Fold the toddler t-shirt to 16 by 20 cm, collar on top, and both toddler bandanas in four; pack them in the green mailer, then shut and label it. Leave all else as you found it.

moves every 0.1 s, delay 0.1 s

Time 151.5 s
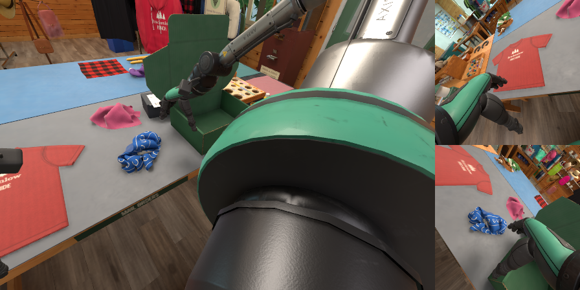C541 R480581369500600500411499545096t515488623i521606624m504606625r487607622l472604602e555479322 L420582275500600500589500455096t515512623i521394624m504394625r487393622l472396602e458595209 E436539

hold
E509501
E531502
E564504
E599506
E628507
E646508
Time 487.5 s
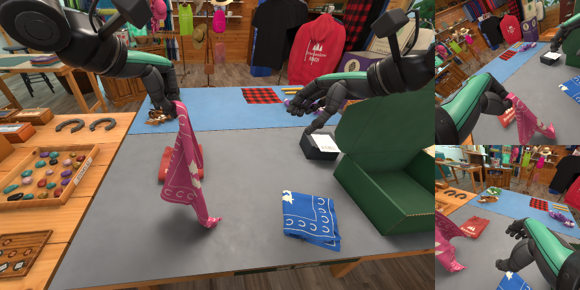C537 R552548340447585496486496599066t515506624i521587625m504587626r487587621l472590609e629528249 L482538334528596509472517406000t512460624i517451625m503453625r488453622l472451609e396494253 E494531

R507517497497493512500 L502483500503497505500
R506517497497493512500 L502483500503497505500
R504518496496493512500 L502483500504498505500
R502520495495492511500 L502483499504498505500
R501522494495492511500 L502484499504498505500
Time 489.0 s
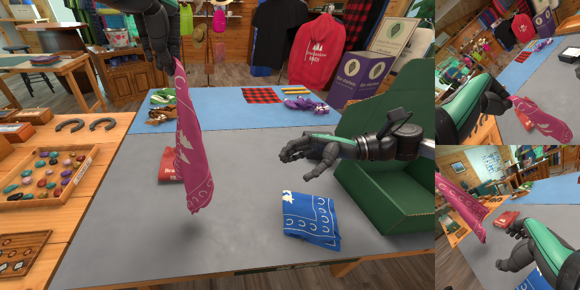C537 R553575332422550463457500590066t515506624i521587625m504587626r487587621l472590609e629533252 L484519335507597525476526406000t512460624i517451625m503454625r488453622l472451609e403485252 E494531

hold
L500499499
R500500500
hold
hold
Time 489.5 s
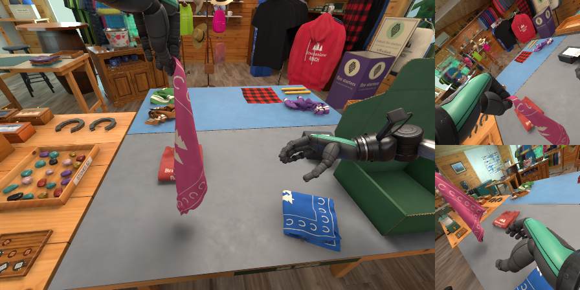C537 R553575332422550463457500590066t515506624i521587625m504587626r487587621l472590609e629533252 L484519334507597525476526406000t512460624i517451625m503454625r488453622l472451609e403485252 E494531

hold
hold
hold
L500500500
hold
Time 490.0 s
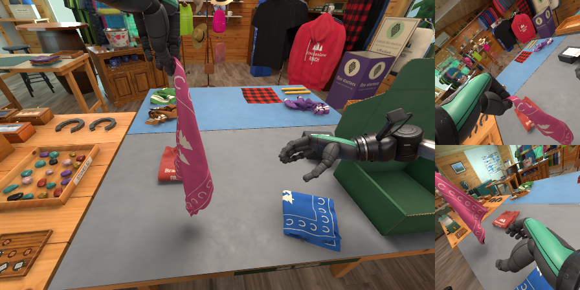C537 R553575332422550463457500590066t515506624i521587625m504587626r487587621l472590609e629533252 L484519334507597525476526406000t512460624i517451625m503454625r488453622l472451609e403485252 E494531

hold
hold
hold
hold
hold
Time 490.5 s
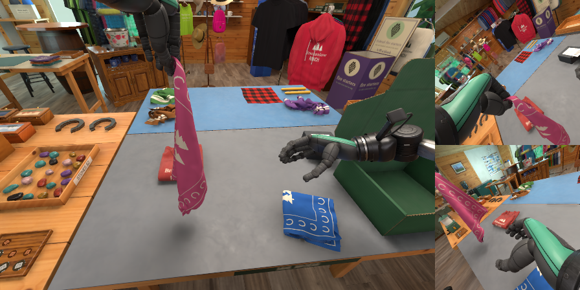C537 R553575332422550463457500590066t515506624i521587625m504587626r487587621l472590609e629533252 L484519335507597525476526406000t512460624i517451625m503454625r488453622l472451609e403485252 E494531

hold
hold
hold
hold
hold
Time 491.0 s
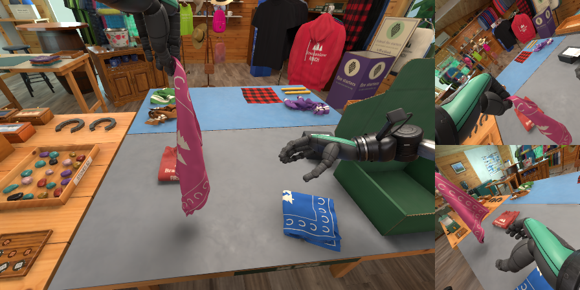C537 R553575332422550463457500590066t515506624i521587625m504587626r487587621l472590609e629533252 L484519335507597525476526406000t512460624i517451625m503454625r488453622l472451609e403485252 E494531

hold
hold
hold
hold
hold
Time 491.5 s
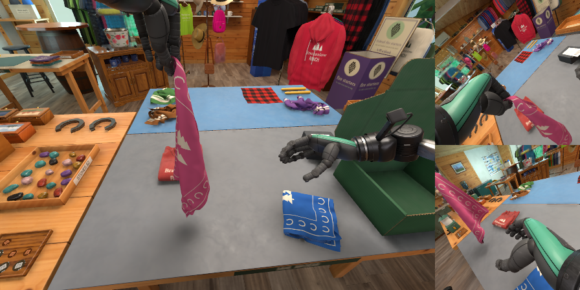C537 R553575332422550463457500590066t515506624i521587625m504587626r487587621l472590609e629533252 L484519335507597525476526406000t512460624i517451625m503454625r488453622l472451609e403485252 E494531

hold
hold
hold
hold
hold
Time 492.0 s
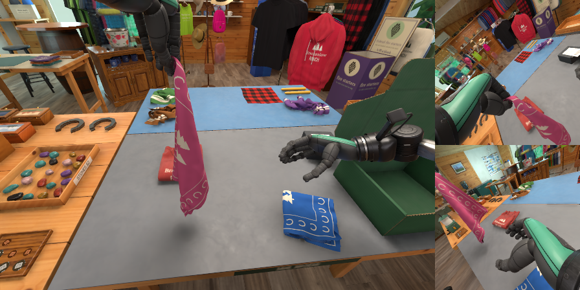C537 R553575332422550463457500590066t515506624i521587625m504588626r487587621l472590609e629533252 L484519335507597525476526406000t512460624i517451625m503454625r488453622l472451609e403485252 E494531

hold
hold
hold
hold
hold
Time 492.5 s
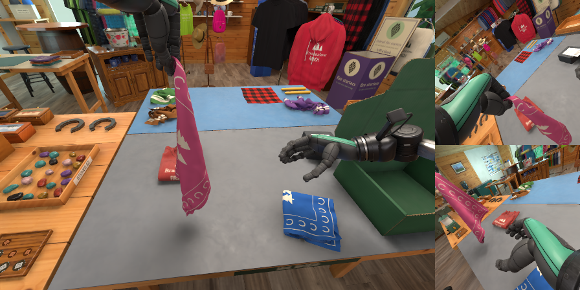C537 R553575332422550463457500590066t515506624i521587625m504587626r487587621l472590609e629533252 L484519335507597525476526406000t512460624i517451625m503454625r488453622l472451609e403485252 E494531

hold
L500499500500503500500
L500499499500507501500
L500498499499511501500
L500498499499513501500
L500498499499514500500
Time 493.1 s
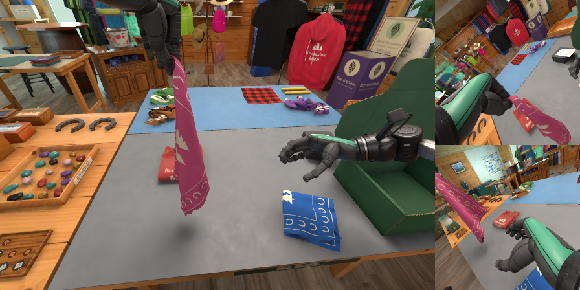C537 R553575332422550463457500590066t515506624i521587625m504587626r487587621l472590609e629533252 L484518334509597523462524411000t511460624i517451625m503453625r488453622l472451609e400488253 E494531

L500499498499515501500
L500498498499517501500
L500498498499518501500e494511504
L500498498499518501500
L501498498499518501500
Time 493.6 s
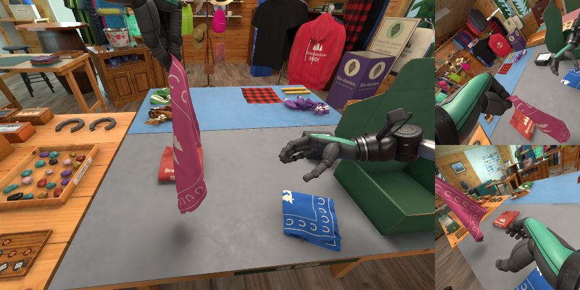C537 R553575332422550463457500590066t515506624i521587625m504587626r487587621l472590609e629533252 L484517333513597518437522426000t511460624i517451625m503453626r488453622l472451609e397494255 E494531

L501498498499519501500
L500499499499519501500
L500498499499519501500
L501498498498518501500
L501498498498517501500
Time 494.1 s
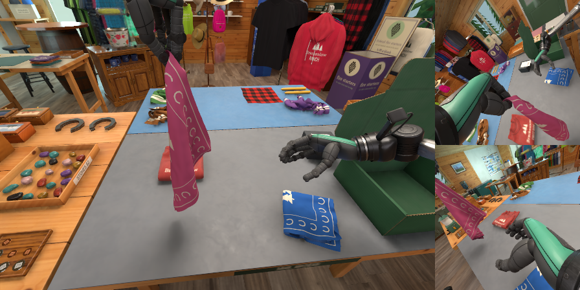C537 R553575332422550463457500590066t515506624i521587625m504587626r487587621l472590609e629533252 L485517332516598512418520447000t511460624i517451625m503453626r488453622l472451609e397500261 E494531

L501499498499516501500e505505510
L501499499499515501500
L501498499499514501500
L500499499499512500500
L500499499499510500500
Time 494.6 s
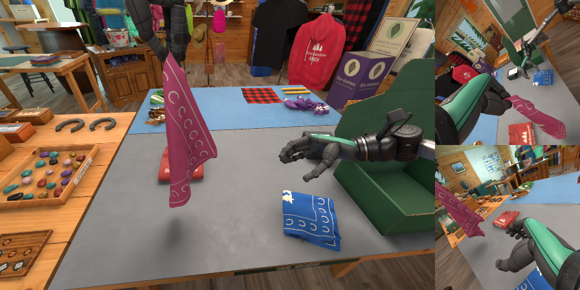C537 R553576332422550463457500590066t515506624i521587625m504587626r487587621l472590609e629533252 L485516331517598506407518469000t511460624i517452625m503453626r488453622l472451609e400503267 E494531

hold
hold
hold
hold
hold
hold
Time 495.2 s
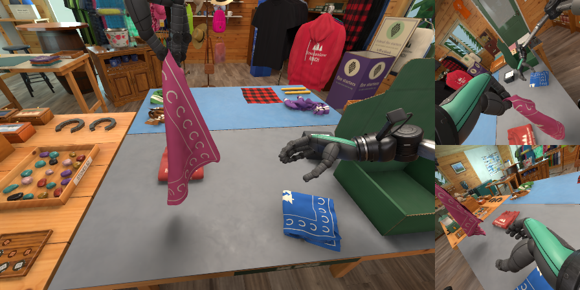C537 R553575332422550463457500590066t515506624i521587625m504587626r487587621l472590609e629533252 L485516331517598504405518473000t511460624i517452625m503452626r488453622l472451609e401504268 E494531

hold
hold
hold
hold
hold
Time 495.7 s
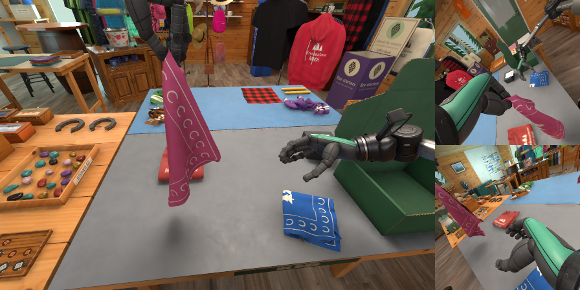C537 R553575332422550463457500590066t515506624i521587625m504587626r487587621l472590609e629533252 L485516331517598504405518473000t511460624i517452625m503452626r488453622l472451609e401504268 E494531

hold
hold
hold
hold
hold
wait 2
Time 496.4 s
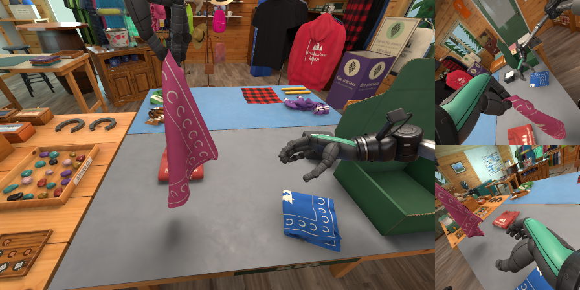C537 R553575332422550463457500590066t515506624i521587625m504588626r487587621l472590609e629533252 L485516331517598504405518473000t511460624i517452625m503452626r488453622l472451609e401504268 E494531

hold
hold
hold
hold
hold
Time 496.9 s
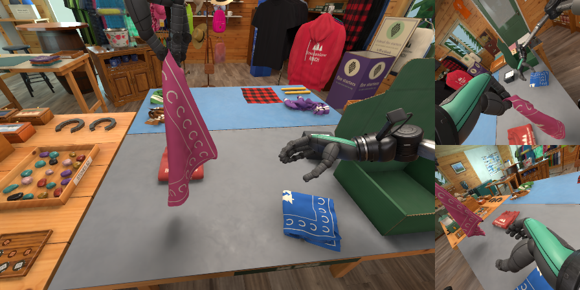C537 R553575332422550463457500590066t515506624i521587625m504587626r487587621l472590609e629533252 L485516331517598504405518473000t511460624i517452625m503452626r488453622l472451609e401504268 E494531

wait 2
R492495506499500501500t500505500i500495500m500495500r500495500l500495500
R484490512t500507500i500496500m500498499e495500515 Le500500500
R476486517499500502500t500503500m500498500r500498500l500498500e493500519
R473487517499500502500t500503500i500498500m500499500r500499500l500499500e491501523
R469485517499500502500t500509499i499494500m500496500e490500523
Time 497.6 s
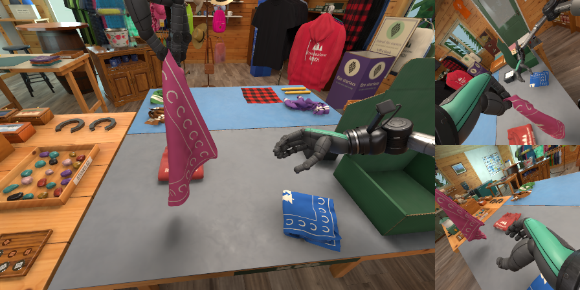C537 R544571338421548462457500590058t515511624i521583625m504585625r487583621l472585609e626533259 L485516331517598504405518473000t511460624i517452625m503452626r488453622l472451609e401503268 E494531

R466487515499500502500t500501500i500498500m500499500l500499500e489503523
R464489512499501503500t500498500i500501500m499499500e490506520
R463493508499501503500e489508520
R462496504499501503500e490510517
R463496501499500502500e490510515
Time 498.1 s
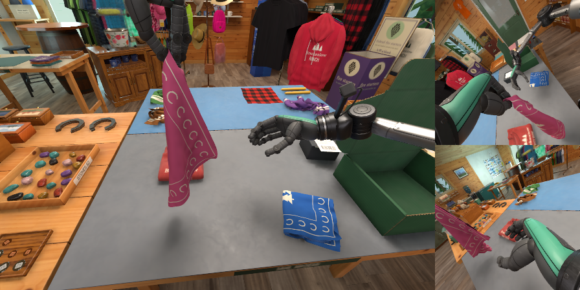C537 R528566343419544461457500590055t515512624i521582625m504582625r487583621l472584609e621535270 L485516331517598504405518473000t511460624i517452625m503452626r488453622l472451609e401503268 E494531

R464501495e492512511
R466504491500500501500e493512509
R469508487e494511507
R472509486
R476510485
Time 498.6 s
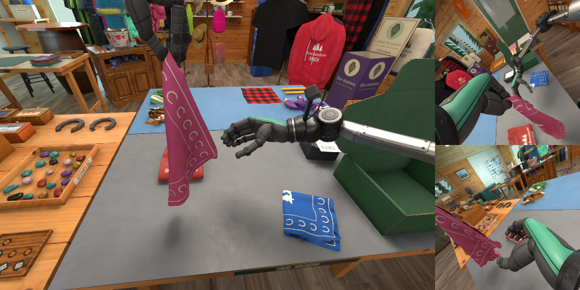C537 R510568339419542460456500590055t515512624i521582625m504582625r487583621l472584609e617541275 L485516331517598504405518473000t511460624i517452625m503452626r488453622l472451609e401503268 E494531

R481509486
R489506491
hold
hold
hold
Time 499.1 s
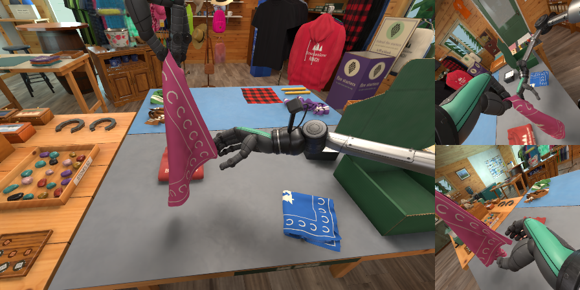C537 R504571335418542460456500590055t515512624i521582625m504582625r487583621l472584609e616542276 L485517331517598504405518473000t511460624i517452625m503452626r488453622l472451609e401503268 E494531

hold
Rt500503500i500497500m500497500r500497500l500497500
R499499499t500505500i500495500m500495500r500495500l500495500
Rt500505500i500495500m500495500r500495500l500495500
R499499499t500504500i500495500m500495500r500495500l500495500
R499499500t500504500i500496500m500495500r500495500l500495500
Ri500496500m500495500r500495500l500495500
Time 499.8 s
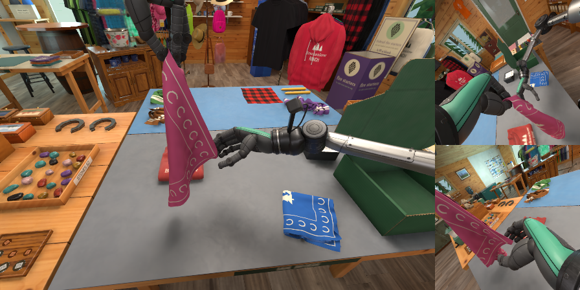C537 R504571335418542460456500590041t515519624i521574625m504574625r487575622l472576609e616541276 L485517331517598504405518473000t511460624i517452625m503452626r488453622l472451609e401504268 E494531

Rt500504500i500496500m500495500r500495500l500495500
R500499499t500504500i500496500m500495500r500495500l500495500
Rt500504500i500496500m500495500r500495500l500495500
Rt500504500i500496500m500495500r500495500l500495500
Rt500504500i500496500m500495500r500495500l500495500
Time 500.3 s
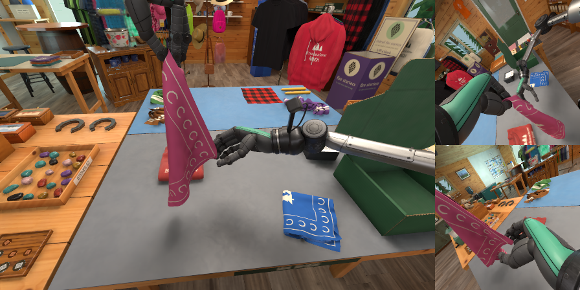C537 R504571335418542460456500590028t516524624i521568625m504566625r487567622l472568609e616541276 L485516331517598504405518473000t511460624i517452625m503452626r488453622l472451609e401504268 E494531

Rt500504500i500496500m500495500r500495500l500495500
Rt499504500i500496500m500495500r500495500l500495500
Rt499504500i500496500m500495500r500495500l501495500
Rt500505500i500496500m500495500r500495500l501495500
Rt500505500i500496500m500495500r500495500l500495500
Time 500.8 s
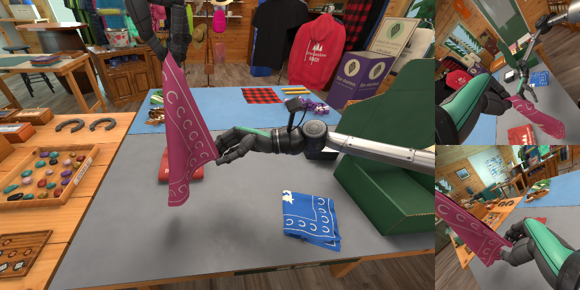C537 R504571335418542460456500590015t515530624i521562625m504558625r487559622l473560609e616541276 L485517331517598504405518473000t511460624i517452625m503452626r488453622l472451609e401504268 E494531

Rt500505500i500496500m500495500r500495500l500495500
Rt500505500i500496500m500494500r500495500l500495500
Rt500505500i500495500m500494500r500495500l500495500
Rt500505500i500495500m500494500r500495500l500495500
Rt500505500i500495500m500494500r500495500l500495500
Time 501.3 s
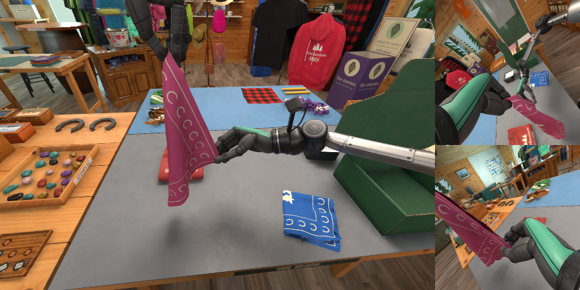C537 R504571335418542460456500590000t515538624i521555625m504550626r487551622l472552609e616541276 L485517331517598504405518473000t511460624i517452625m503452626r488453622l472451609e401504268 E494531

Rt500505500i500495500r500495500l500496500
Rt500505500i500495500
Rt500507499i500494499
Rt500508499i500494498
Rt500507498m501497498
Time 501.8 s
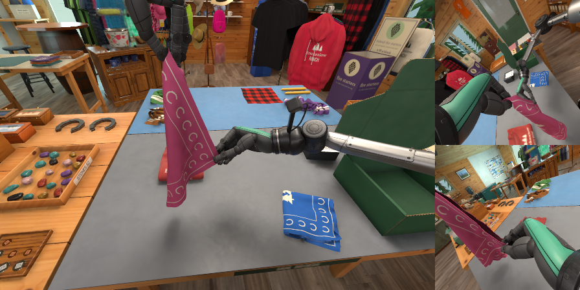C537 R504571335418542460456500590000t516540626i522552626m503548627r487547622l472549609e616541276 L485517331517598504405518473000t511460624i517452625m503452626r488453622l472451609e401504268 E494531

Rt501515495i499491497m501495497
Rt501522491i498487495m501493496
Rt502524490i498486494m501493496
hold
hold
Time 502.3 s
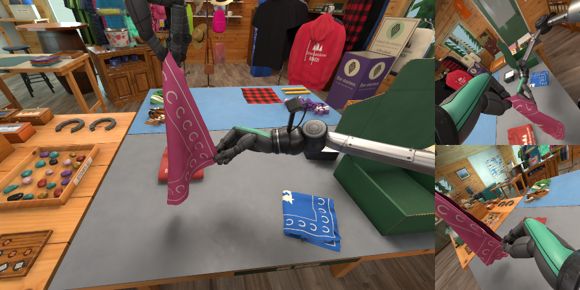C537 R504571335418542460456500590000t516542625i523552626m504547625r487547622l472549609e616541276 L485517331517598504405518473000t511460624i517452625m503452626r488453622l472451609e401504268 E494531

hold
hold
hold
hold
hold
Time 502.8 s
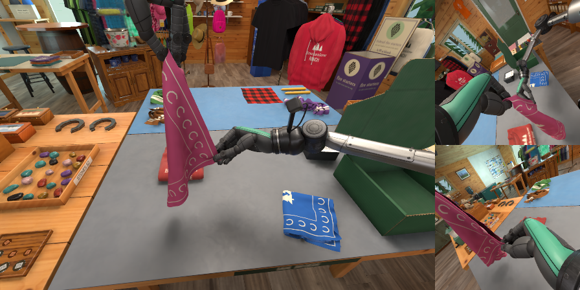C537 R504571335418542460456500590000t517542625i523552626m504547625r487547622l472549609e616541276 L485517331517598504405518473000t511460624i517452625m503452626r488453622l472451609e401504268 E494531

hold
hold
hold
hold
hold
B497500500
